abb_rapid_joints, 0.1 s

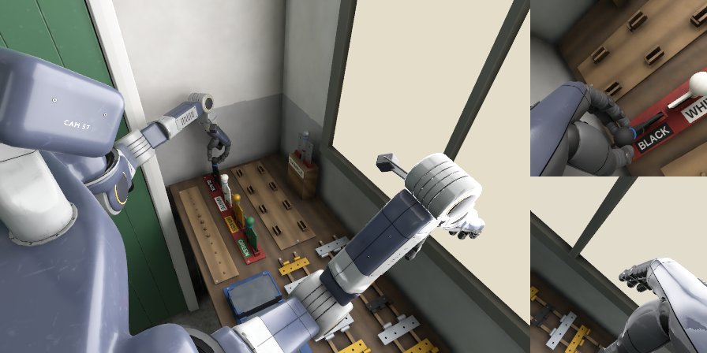R joints -10 68 15 87 -15 -115 -11, 582 -198 1259, 0 0 -100, 100 0 0, 96, tips 15 -12 123, 21 106 124, 4 106 125, -13 107 122, -28 104 102. L joints 61 70 -63 37 65 -79 -40, 489 579 988, -40 7 -91, -90 16 41, 19, tips 15 -29 124, 24 -63 126, 6 -63 126, -10 -42 56, -22 -41 51. Torso joints 709. Base. Camera 111 -338 1749, 42 63 -66, 83 -55 0
T_ROB_R: MoveAbsJ [-9.9,67.5,14.6,86.9,-14.7,-114.9,-11.2], vmax, fine, tool0;
T_ROB_R: g_MoveTo 96.0;
T_ROB_R: Set_thumb [15.0,-12.1,123.1];
T_ROB_R: Set_index [21.1,105.7,124.2];
T_ROB_R: Set_middle [4.0,106.3,125.3];
T_ROB_R: Set_ring [-12.5,106.7,121.6];
T_ROB_R: Set_little [-28.1,104.4,102.2];
T_ROB_L: MoveAbsJ [61.2,70.2,-62.5,36.6,65.0,-79.1,-40.4], vmax, fine, tool0;
T_ROB_L: g_MoveTo 19.0;
T_ROB_L: Set_thumb [14.8,-29.0,124.4];
T_ROB_L: Set_index [24.1,-63.1,125.6];
T_ROB_L: Set_middle [6.4,-63.0,125.6];
T_ROB_L: Set_ring [-10.1,-42.0,56.2];
T_ROB_L: Set_little [-21.8,-41.5,50.7];
Set_torso [709.1];
Set_base [0.0,0.0,0.0];

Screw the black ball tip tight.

T_ROB_R: Set_thumb [14.9,-12.0,123.1];
T_ROB_L: MoveAbsJ [58.1,71.6,-61.3,30.9,68.8,-83.5,-71.0], vmax, fine, tool0;
T_ROB_L: g_MoveTo 4.2;
T_ROB_L: Set_thumb [15.8,-44.4,119.7];
T_ROB_L: Set_index [22.7,-56.4,123.2];
T_ROB_L: Set_middle [6.0,-55.8,122.3];
T_ROB_L: Set_ring [-10.6,-41.6,56.7];
T_ROB_L: Set_little [-21.4,-41.5,50.6];
Set_base [0.1,0.0,0.0];
